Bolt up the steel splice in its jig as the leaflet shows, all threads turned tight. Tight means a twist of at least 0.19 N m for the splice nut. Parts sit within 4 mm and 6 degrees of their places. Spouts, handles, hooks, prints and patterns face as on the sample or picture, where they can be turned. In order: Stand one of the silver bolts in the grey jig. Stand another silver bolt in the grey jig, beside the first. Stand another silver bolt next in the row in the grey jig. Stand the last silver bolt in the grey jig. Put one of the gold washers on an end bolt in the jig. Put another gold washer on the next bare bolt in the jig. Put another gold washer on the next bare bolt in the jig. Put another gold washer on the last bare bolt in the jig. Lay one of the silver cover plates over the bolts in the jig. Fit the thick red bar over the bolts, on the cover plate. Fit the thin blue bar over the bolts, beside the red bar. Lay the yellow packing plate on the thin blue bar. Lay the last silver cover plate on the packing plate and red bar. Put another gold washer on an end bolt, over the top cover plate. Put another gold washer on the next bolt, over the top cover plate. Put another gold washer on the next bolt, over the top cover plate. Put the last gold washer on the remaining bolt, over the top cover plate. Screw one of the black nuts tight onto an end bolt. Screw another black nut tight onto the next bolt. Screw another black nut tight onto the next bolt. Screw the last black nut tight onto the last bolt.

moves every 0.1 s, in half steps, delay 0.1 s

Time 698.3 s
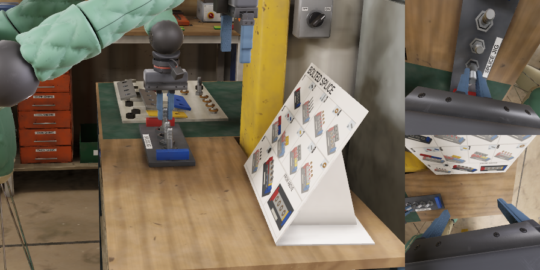C517 R517563584500600500528500404110e411563544 L478626683500600501402500482015e432526793

L498520502
L496524502
L498520502
L498510502
hold
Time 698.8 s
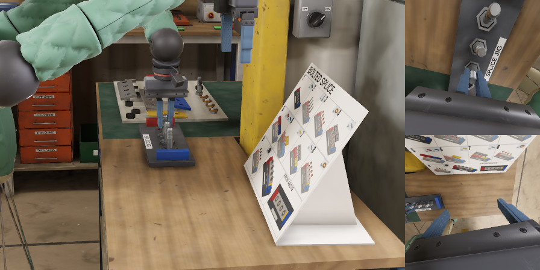C517 R517563585500600500528500404110e412563544 L478631683499600501402500481015e433528793

hold
L496498500500500500517
hold
hold
L498498502
L498482502
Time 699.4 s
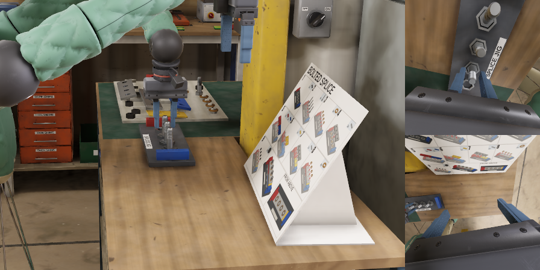C517 R517563585500600500528500404110e412563544 L478631683500600501402500481032e433529792

L498454502
L500428512498500498504e486482508
L502414528e478478520
L505430556500498500500
L512464588500496500500
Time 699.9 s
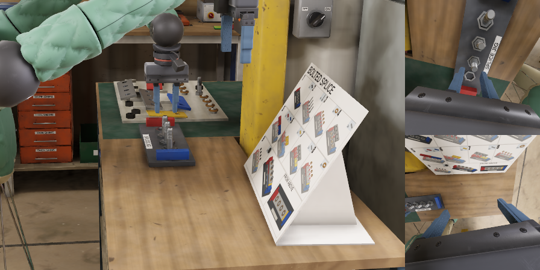C517 R517563584500600500528500404110e412564544 L478619685500600500402500481036e429524796

L518490612500496500500
L520500616500496500500e487512578
L518502614500496500500e485512572
L516500612500494500500e483514572
L516500614e481520574
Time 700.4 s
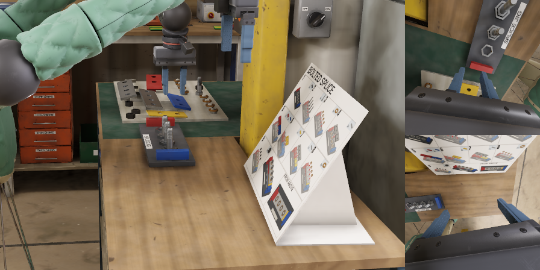C517 R517563585500600500528500404110e412563544 L483615712500600500403500477036e422523818

L518500616502496500500e479522572
L518502616502496500500e479524568
L518502614500494500500e477524566
L518500618500494500500e475524566
L518500614e477524560
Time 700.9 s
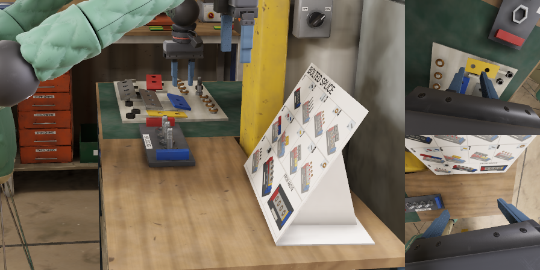C517 R517563585500600500528500404110e412564544 L488616742500600500404500473036e413527840

L518500616502496500500e477526558
L516502612500496500500e477528554
L518502614500494500500e475528552
L518500614e477528548
L518500614502496500500e477528546
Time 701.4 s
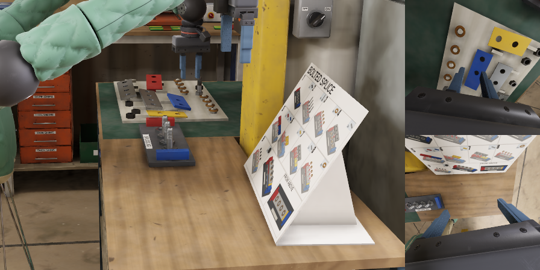C517 R517563585500600500528500404110e411564544 L494617772500600499405500469036e403533858

L518502616502496500500e479528542
L518502616500494500500e479530540
L518502612e481530536
L514508592500496500500e490526526
L507516562
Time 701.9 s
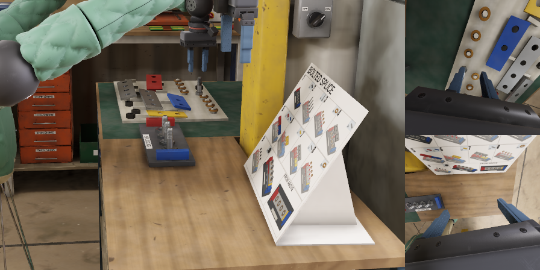C517 R517563585500600500528500404110e411564544 L499618802500600499406499465036e394539871

L503516532
hold
L498498502
hold
hold
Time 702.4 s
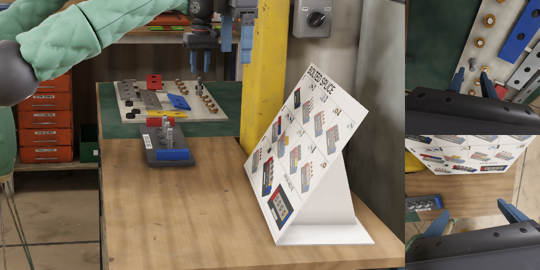C517 R517563584500600500528500404110e411564544 L501621810499600500407499464036e393542874

hold
L498516500
L500534500500500498500
L498546500
L498546502
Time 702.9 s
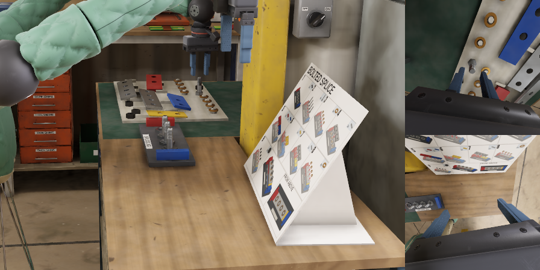C517 R517563585500600500528500404110e411564544 L501625810500600500407500464036e393543875

L498536502
L498520502
L496508500
Le514500490
hold
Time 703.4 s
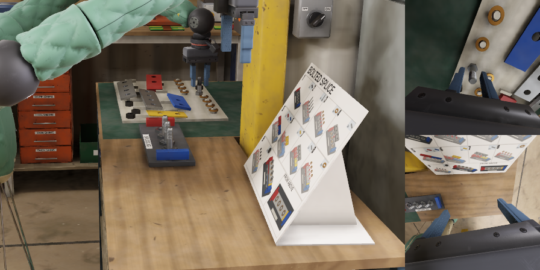C517 R517563585500600500528500404110e411564544 L501633810500600500407500464036e395547876

L498496502500500500464
hold
hold
hold
hold
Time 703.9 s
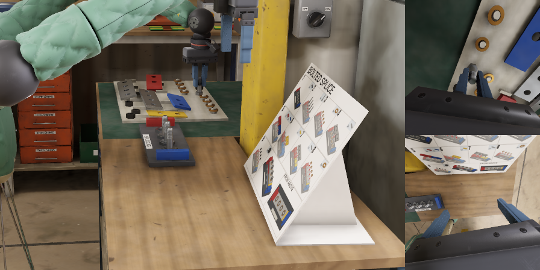C517 R517563585500600500528500404110e411564544 L501633810500600500407500464015e395546875

hold
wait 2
L496472496
L494448484
L487448450500502500500
L481466418500506500500e531476459
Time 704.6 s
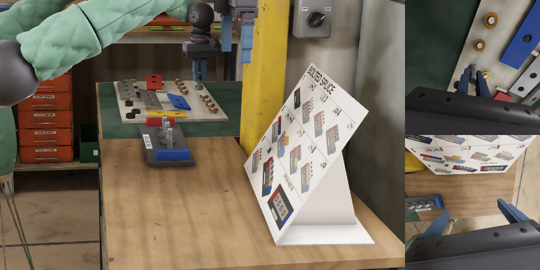C517 R517563585500600500528500404110e411564544 L500627808500600500407500464015e394544874

L476482400502508500500e539476451
L474490396500506500500e541482451
L474496396498506500500e543486451
L474494396498506500500e545486447
L474494398500506500500e549488443
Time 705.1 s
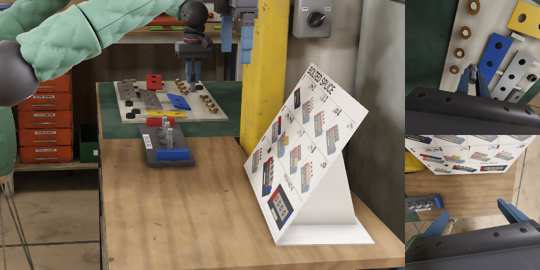C517 R517563584500600500528500404110e411564544 L494624781500600500405500470015e401537864

L474494398500506500500e547488441
L474494394498506500500e549488437
L474494394498506500500e549490433
L474494394500508500500e549490431
L474494398500508500500e547492429
